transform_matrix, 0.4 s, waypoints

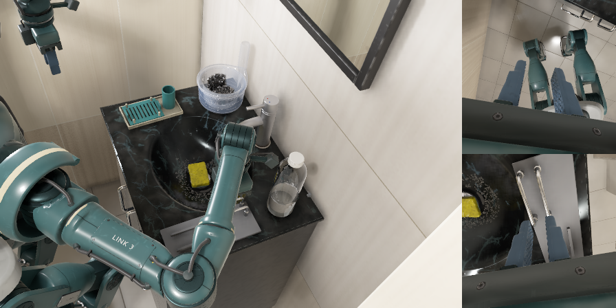R 348 -454 930, 0 0 -100, -59 -81 0, 18. L 330 60 1082, 0 0 -100, -43 -90 0, 34. Base. Camera -149 -677 1758, 57 27 -78, 52 -85 9
right matrix: 0.807 -0.591 -0.002 0.348 -0.591 -0.807 0.002 -0.454 -0.003 0.000 -1.000 0.930; gripper: 0.018
left matrix: 0.904 -0.427 -0.002 0.330 -0.427 -0.904 0.004 0.060 -0.004 -0.003 -1.000 1.082; gripper: 0.034
base: 0.000 0.000 0.000

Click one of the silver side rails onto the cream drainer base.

right matrix: 0.816 -0.577 -0.003 0.342 -0.577 -0.816 -0.001 -0.463 -0.002 0.003 -1.000 0.903
left matrix: 0.905 -0.426 0.002 0.331 -0.426 -0.905 -0.009 0.060 0.006 0.007 -1.000 1.082
